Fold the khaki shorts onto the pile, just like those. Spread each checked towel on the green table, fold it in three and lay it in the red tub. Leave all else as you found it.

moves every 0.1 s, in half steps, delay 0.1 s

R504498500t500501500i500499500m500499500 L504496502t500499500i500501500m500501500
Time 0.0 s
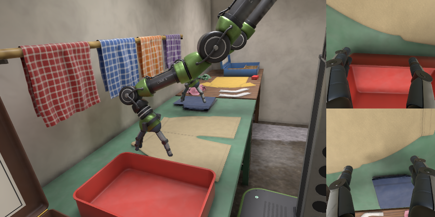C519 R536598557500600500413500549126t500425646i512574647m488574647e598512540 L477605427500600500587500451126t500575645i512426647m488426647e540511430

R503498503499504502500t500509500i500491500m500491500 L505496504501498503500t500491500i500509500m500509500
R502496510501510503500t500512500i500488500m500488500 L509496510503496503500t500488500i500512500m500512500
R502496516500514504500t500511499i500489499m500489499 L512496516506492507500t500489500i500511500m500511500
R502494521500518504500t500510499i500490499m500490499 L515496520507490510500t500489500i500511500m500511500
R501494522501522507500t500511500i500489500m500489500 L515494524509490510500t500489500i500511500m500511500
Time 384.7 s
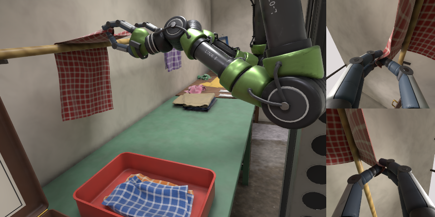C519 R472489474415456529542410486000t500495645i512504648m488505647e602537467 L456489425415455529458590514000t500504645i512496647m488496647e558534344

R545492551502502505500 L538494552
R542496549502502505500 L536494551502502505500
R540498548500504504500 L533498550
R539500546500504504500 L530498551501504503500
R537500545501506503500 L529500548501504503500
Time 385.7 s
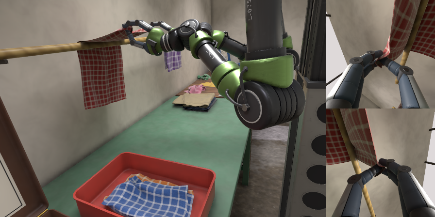C519 R486488493419452532545413483000t500495645i512504648m488505647e618534462 L467489445419451532454587517000t500504645i512496647m488496647e547537350

R528500534501504503500 L523500537501504503500
R527498534501504503500 L520500535
R526498531501504503500 L519500532499504502500
R525500528 L518498530499504502500
R522500525499504502500 L516498527
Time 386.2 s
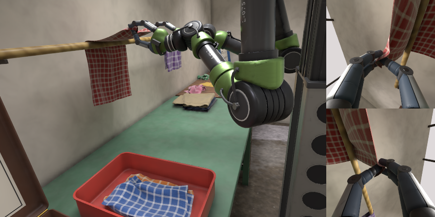C519 R491488499420450533546413481000t500495645i512504648m488505647e622532457 L471489452420450533454587518000t500504645i512496647m488496647e545537354

R516498518 L513498519
hold
hold
hold
L501500498
hold
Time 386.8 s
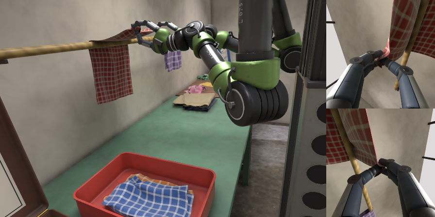C519 R493488502421450535546413481000t500495645i512504648m488505647e622532456 L473489454420450534454587519000t500504645i512496647m488496647e544538356

hold
hold
R501500498 L501500498
R500502496 L500500496
hold
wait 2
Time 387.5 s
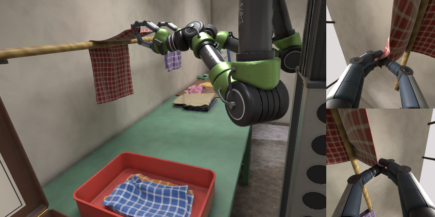C519 R493489502421450535546413481000t500495645i512504648m488505647e622532456 L472489454420450534454587519000t500504645i512496647m488496647e544537356

hold
R500506500501500498500 L500508500501500498500
R499516502500500496500 L497516501499502497500
R499524502499500493500 L497526503498502495500
R499530502497500492500 L495530502496502494500
R499532502497502492500 L495532502497502492500
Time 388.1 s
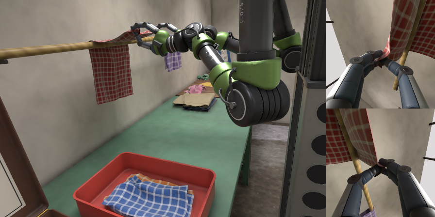C519 R492491502420452535544412481000t500495645i512504648m488505647e623531455 L472491454420452535455588518000t500504645i512496647m488496647e544537355

R499536502497502492500 L495534502497502492500
R499536502497502492500 L495536502497502492500
R499538502495502491500 L494538504498502490500
R499540502496502489500 L494540504496502489500
R499544502496502489500 L495542502496502489500
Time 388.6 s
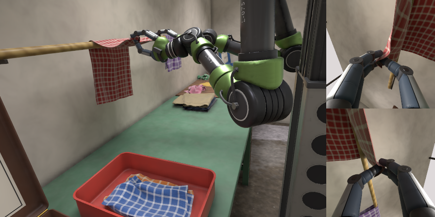C519 R492499503417457537539409483000t500495645i512504648m488505647e624531455 L470499455418457537461590517000t500504645i512496647m488496647e545537354

R499546502496502489500 L497544503496502489500
R499546502496502489500 L497546501496502489500
R502548501494502489500 L497548501494502489500
R502550501494502489500 L497550501494502489500
R503550499495502487500 L498550499495502487500
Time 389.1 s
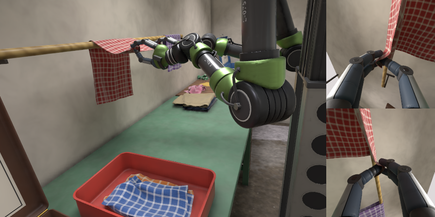C519 R491508503415465539532406485000t500495645i512504648m488505647e625530455 L469508456415464539468593515000t500504645i512496647m488496647e546537352

R503552499495502487500 L500552500495502487500
R503554499496502489500 L501554498496502489500
R503556499496502489500t500530480 L501554498496502489500
R503558497497502492500 L502556496497502492500
R504558495497500492500 L503558497497502492500
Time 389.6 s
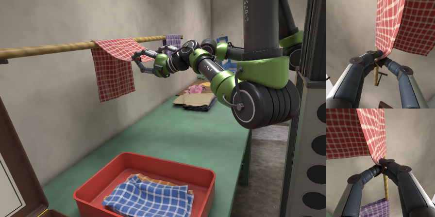C519 R492519503413473541524404488000t500495645i512504648m488505647e627530455 L469519456413472541475596512000t500504645i512496647m488496647e546537350

R507560494497500492500 L504560495497502492500
R508560492497500492500 L507562494497502492500
R510562491497502492500 L508562492497502492500
R513562490496502494500 L509562491496502494500
R514562489497502492500 L511562490494502493500
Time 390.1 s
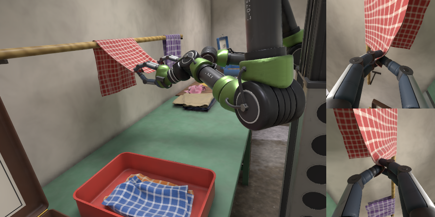C519 R493531502412478542519402490000t500495645i512504648m488505647e629529456 L470531455413478543480597511000t500504645i512497647m488497647e547536347

R516562488495502491500 L511562490494502493500
R516560488 L513560490497502492500
R518558488496502494500 L513560490497502492500
R518556488497502492500 L514558489497502492500
R521556487495502491500 L516556488495502491500
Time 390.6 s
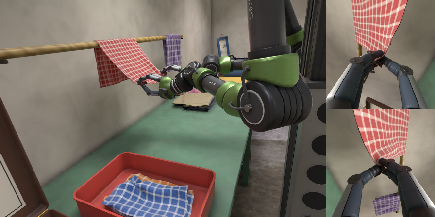C519 R496543500412483544515401492000t500495645i512504648m488505647e632528457 L472543454412483545485599508000t500504645i512497647m488497647e548535344

R524554486495500491500 L521552487495500491500
R526550485495500491500 L526550485495500491500
R532548481496500489500 L531548483495500491500
R538546479496500489500 L535546480496500489500
R542544479496500489500 L540544478496500489500
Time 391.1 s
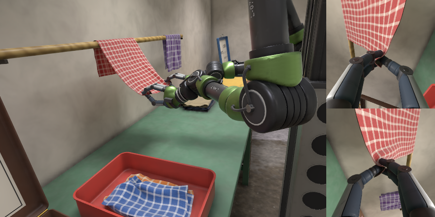C519 R501554497411490545508400495000t500495645i512504648m488505647e636526459 L476554451412490545491599505000t500504645i512497647m488497647e547534341

R545542478495500491500 L544542476494500489500
R545540476493500490500 L545542476493500490500
R545540476493500490500 L547540477495500491500
R545538476494500489500 L545538476494500489500
R545536478495500487500 L545536476494500489500
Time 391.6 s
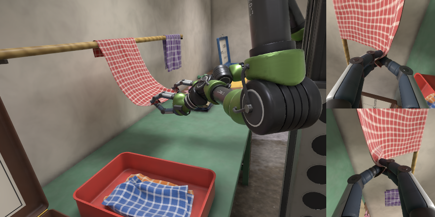C519 R509562493411498545502400499000t500495645i512504648m488505647e642522462 L485563447411497546498600501000t500503645i512497647m488496647e545533336

R545534478495500487500 L544534476493500486500
R545530478493500486500 L544532476493500486500
R545528476493500486500 L543528477493500486500
R545526478493500486500 L543528477493500486500
R542528479493500486500 L540528478493500486500
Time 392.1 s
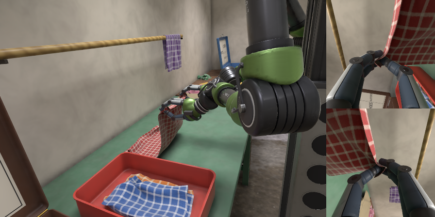C519 R518569489411508545493400503000t500496645i512505648m488505647e648518470 L494569442411508546507600497000t500503645i512497647m488496647e541532332

R539528480493500486500 L540528478493500486500
R537528481493500486500 L537528481493500486500
R534530482493500486500 L534530482493500486500
R531530485493500486500 L529530484493500486500
R528532486493500486500 L527532484493500486500
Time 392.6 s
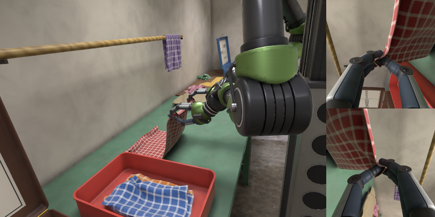C519 R526575485412519544483402508000t500496645i512505648m488505647e650515479 L501575438413518545516598492000t500503645i512497647m488496647e537531331

R526532485493500486500 L524532485493500486500
R525532487493500486500 L524532486493500486500
R523532488493500486500 L523532488493500486500
R522530490493500486500 L520532489492500488500
R519530491494500489500 L517530490492500488500
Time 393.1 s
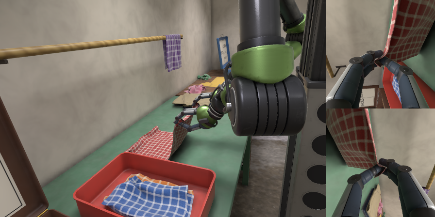C519 R531582483415529543474404513000t500496645i512505648m488505647e649514484 L506582436415528544525596488000t500503645i512497647m488496647e536531330

R517530490494500489500 L516528489494500489500
R515528491494500489500 L515528491494500489500
R512524492 L512526492496500489500
R509516495496500494500 L509518495
hold
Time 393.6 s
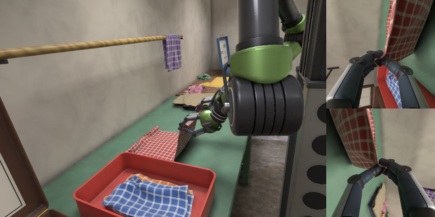C519 R534587481417536542467407516000t500496644i512505648m488505647e649515486 L509588434417536543532593484000t500503645i512497647m488496647e535531331

R501504498499500497500
R501502498 L501502498498500499500
L500500500
hold
hold
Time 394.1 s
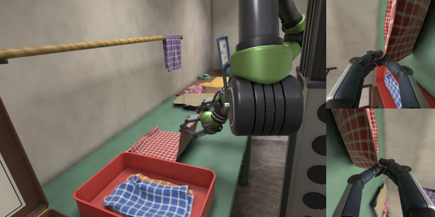C519 R534588481417538542466407517000t500496644i512505648m488505647e649515486 L510589434417537542533593483000t500503645i512497647m488496647e535531331

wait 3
R497500501 L498500499
hold
hold
L500500500
hold
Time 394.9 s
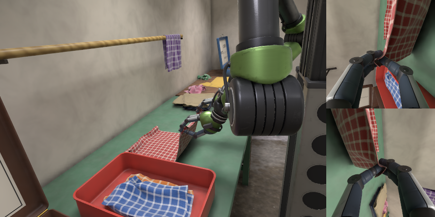C519 R534588481417538542466407517000t500496644i512505648m488505647e649515484 L510589434417537542533593483000t500503645i512497647m488496647e536531331

hold
R508504497499500497500 L506504496499500497500
R515510491498500495500 L514510493498500495500
R521516487495500491500 L521518487496500489500
R524522485494500489500 L526522485494500489500
R529526484493502486500 L530524482493500486500
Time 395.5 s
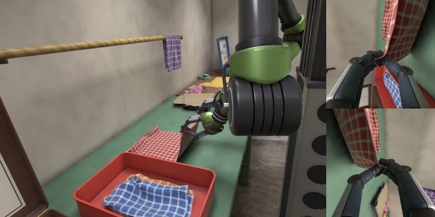C519 R536590480418541541463409518000t500496644i512505648m488505647e648514489 L512590433419540542536591482000t500503645i512497647m488496647e534531331

R532528481491502485500 L532526481491500485500
R535530480492500483500 L535530480492500483500
R536532479490500483500 L538532479490500483500
R538534479490500483500 L538534478491500481500
R538536478490500483500 L538536478489500480500
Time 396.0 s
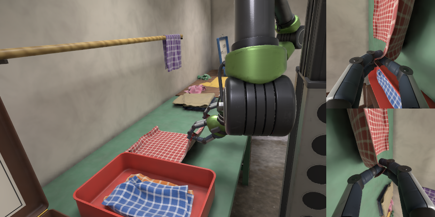C519 R543596476424551539454414523000t500496644i512505648m488505647e644514498 L519596429423551539545586477000t500503645i512496647m488496647e532531331

R541538477491500481500 L541538477489500480500
R541538477489500480500 L541538477489500480500
R541540477489500480500 L543540477489500480500
R541540477489502480500 L541540477489500480500
R541542477489500480500 L541542477489500480500
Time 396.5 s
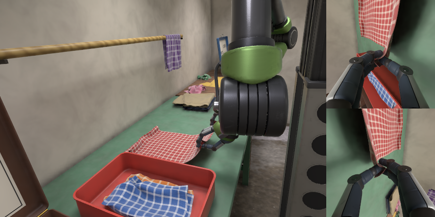C519 R551604472431563535444422529000t500496644i512505648m488505647e637514506 L527604425431563535556578471000t500503645i512496647m488496647e530531331

R543542477491500481500 L540542478491500481500
R542542479491500481500 L540542478491500481500
R540540478491500481500 L540542478491500481500
R539540480491500481500 L538540479491500481500
R538536478490500483500 L538538479490500483500
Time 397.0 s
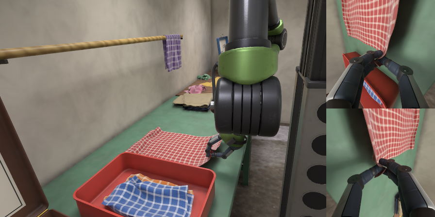C519 R559613468440574531435432534000t500496644i512505648m488505647e630516511 L535613420440574531565568467000t500503644i512496647m488496647e529531333

R538534478491500485500 L538532479492500483500
R538530479493500486500 L537530481493500486500
R535528480493500486500 L534526482495500487500
R533524484494500489500 L531524483494500489500
R531520485494500489500 L530522482494500489500
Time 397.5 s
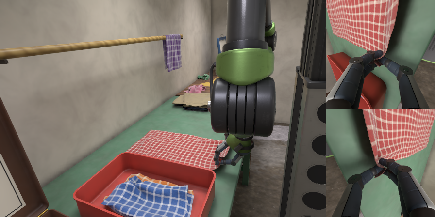C519 R567619464448581527428441537000t500496644i512505648m488505647e621517516 L542619417447581527572559463000t500503644i512496647m488496647e528532334

R526516485495500491500 L526518485495500491500
R520512489 L518512488
hold
L503502497499500497500
hold
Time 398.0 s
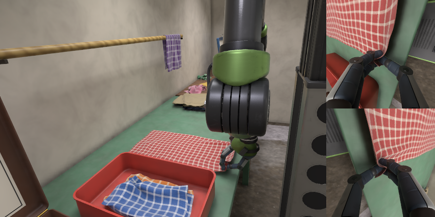C519 R571622462451584525426445538000t500496644i512505648m488505647e613517520 L546622415451583525574555462000t500503644i512496647m488496647e527532335

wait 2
L501500498
hold
Rt500525484i500476486m500479488 Lt500475483i500520488m500521487
Rt500508494i500492493m500493495 Lt500492494i500505495m500506495
Rt500488500i500511498m500510499 Lt500512500i500488499m500488499
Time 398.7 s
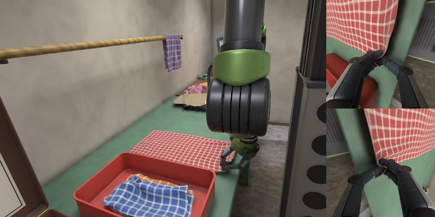C519 R571622462451584525426445539000t500497644i512505648m488506647e613517520 L547622415452584525575554462000t500503644i512496646m488496647e528532335

Rt500480502i500515499m500516500 Lt500520502i500482501m500483500
Rt500479503i500518500m500518501 Lt500522502i500481501m500481500
Rt500488502i500511501m500511501 Lt500512501i500489501m500489501
Rt500497500i500504500m500504500 Lt500504500i500497500m500496500
hold
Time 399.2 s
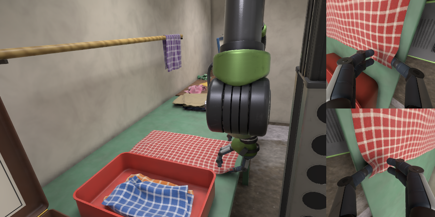C519 R571622462451584525426445538028t500477645i512522646m488522647e613517520 L547622415452584525575554462028t500523645i512478647m488478646e528532335

Rm500499500 Lt500499500
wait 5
R506500496499500497500 L507500494
R513498490 L515498491499500497500
R521496487496500494500 L522496486498500495500
R526494485495500491500 L526494485495500491500
R527488488492500483500 L527488484491500485500
R527480488490500478500 L526480485488500477500
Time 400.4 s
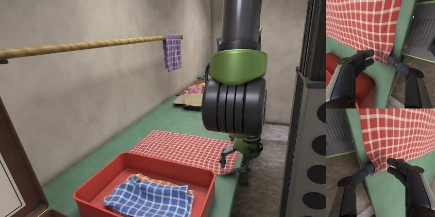C519 R575621460455587523423450540028t500477645i512522646m488522647e608517522 L550622412455586523577550461028t500523645i512478647m488478646e526531335

R521476492487500475500 L518476488487500475500
R514476493487500475500 L513476490487500475500
R509480495486500476500 L507480494488500477500
R504482495488500477500 L503482497488500477500
R496484498486500476500 L496484500486500476500
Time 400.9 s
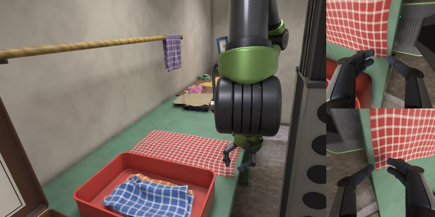C519 R578618459471594516416467543028t500477645i512522646m488522647e638515503 L553617410470594515584534457028t500523645i512478647m488478646e531531332

R490486502487500475500 L489486504487500475500
R486490507485500474500 L485490504487500475500
R484494511486500472500 L484494506486500472500
R482500512486500472500 L482500507486500472500
R482510512487500475500 L481510509487500475500
